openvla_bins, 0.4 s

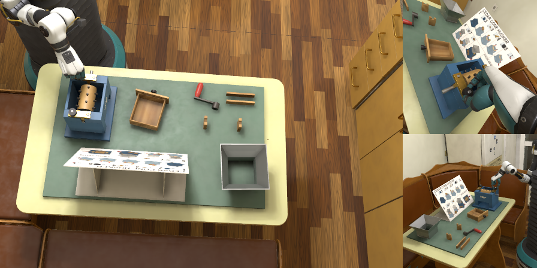R -461 -227 1775, -7 34 94, 53 81 -25, 10, tips 16 29 124, 15 63 125, 7 45 63, -10 43 56, -22 42 51. Base. Camera 1817, 8 -34 -94

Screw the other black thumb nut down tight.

129 128 128 124 142 170 0 128 128 128 128 128 128 128 128 128 128 128 128 128 128 128 128 128 128
